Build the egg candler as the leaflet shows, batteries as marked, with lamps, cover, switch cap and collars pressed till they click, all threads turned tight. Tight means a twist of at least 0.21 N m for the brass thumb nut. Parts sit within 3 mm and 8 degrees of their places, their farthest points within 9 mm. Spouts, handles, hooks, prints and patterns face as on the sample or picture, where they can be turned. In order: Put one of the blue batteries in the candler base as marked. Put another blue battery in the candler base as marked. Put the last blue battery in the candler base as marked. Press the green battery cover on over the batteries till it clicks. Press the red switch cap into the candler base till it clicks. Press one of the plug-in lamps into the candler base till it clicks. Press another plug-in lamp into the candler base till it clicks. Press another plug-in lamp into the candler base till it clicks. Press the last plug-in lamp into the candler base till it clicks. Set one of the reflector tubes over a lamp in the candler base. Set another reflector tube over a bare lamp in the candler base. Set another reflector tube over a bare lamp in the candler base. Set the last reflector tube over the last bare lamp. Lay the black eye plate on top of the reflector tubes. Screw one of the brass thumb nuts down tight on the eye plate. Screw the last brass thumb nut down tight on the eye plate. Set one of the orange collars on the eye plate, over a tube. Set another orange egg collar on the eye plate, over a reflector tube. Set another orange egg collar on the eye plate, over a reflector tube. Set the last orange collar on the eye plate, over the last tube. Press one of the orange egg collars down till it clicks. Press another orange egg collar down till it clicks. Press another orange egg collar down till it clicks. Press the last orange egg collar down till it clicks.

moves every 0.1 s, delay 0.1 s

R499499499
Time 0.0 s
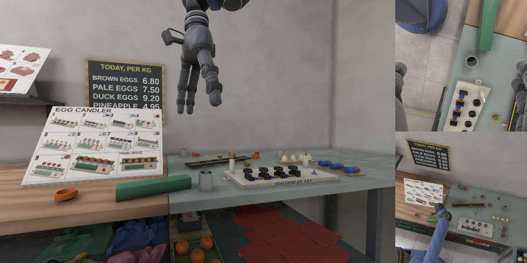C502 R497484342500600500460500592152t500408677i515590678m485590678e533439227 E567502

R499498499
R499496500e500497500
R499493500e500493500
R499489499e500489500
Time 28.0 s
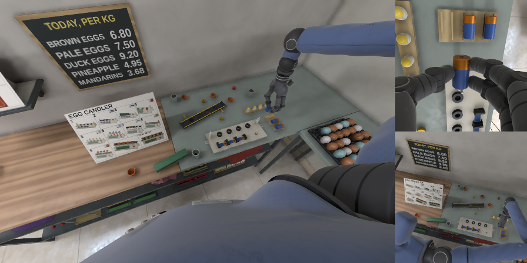C556 R603662401506599485528484406018t500480676i515520678m485520678e662537337 E486556

R453502469e492501511
R453504470e489502514
R453505470499499501500e485502517
R453505469e485502517
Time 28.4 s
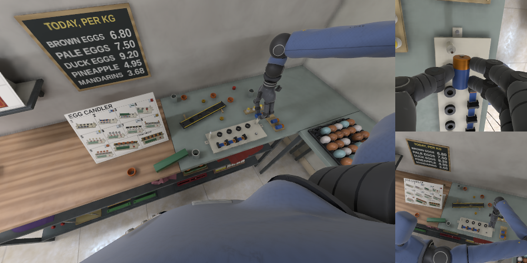C556 R587663390506599484529483406018t500480676i515520678m485520678e659537341 E486556

R454505470e482503519
R453505470e480503521
R453506470500499501500e478504522
R455506471e476506522
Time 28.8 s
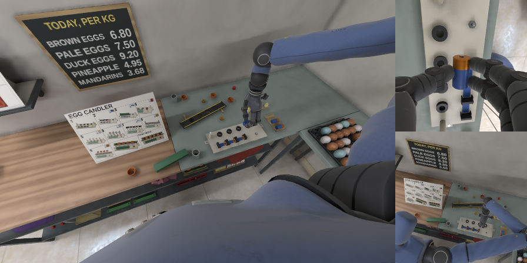C556 R565666376506599484530483406018t500480675i515520678m485520678e648537352 E486556

R455507471e472506524
R454508471e470508525
R456510472e468508525
R460513473
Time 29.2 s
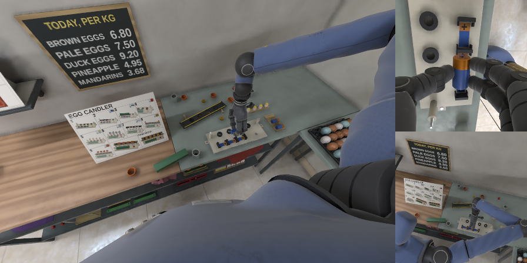C556 R548669366506599484531483406018t500480675i515520678m485520678e638538361 E486556

R471514481500499500500
R483514488
R492508494
R497502497
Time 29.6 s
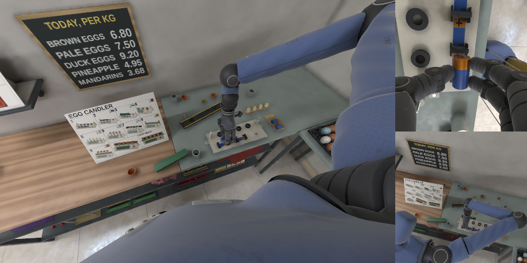C556 R535677357507599484532483407018t500480675i515520678m485520678e626544370 E486556

R499499499500500501500
hold
R499498499
hold
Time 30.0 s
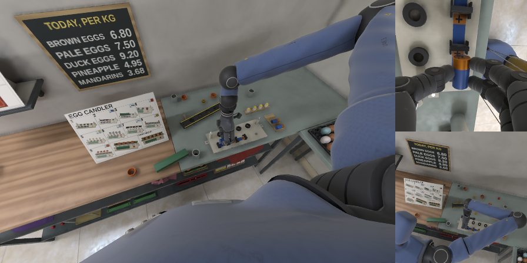C556 R535677357506599484532483407018t500480675i515520678m485520678e626544370 E486556

hold
hold
R500498498
hold
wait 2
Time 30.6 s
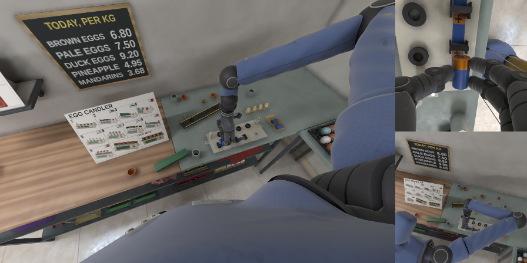C556 R535677357506599484532483407018t500480675i515520678m485520678e626544369 E486556

R499504498500501500500
R498509497
R499511497
R499510499
R499509500
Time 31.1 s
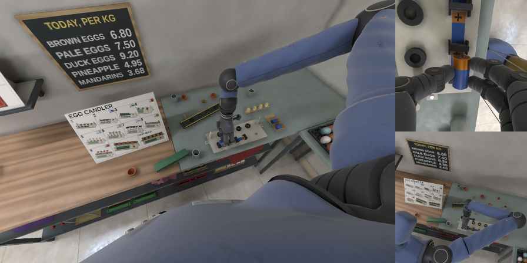C556 R535681357505599484531483407018t500480675i515520678m485520678e625547370 E486556

R499509499
R499510498
R499512498
R499512499e498507501
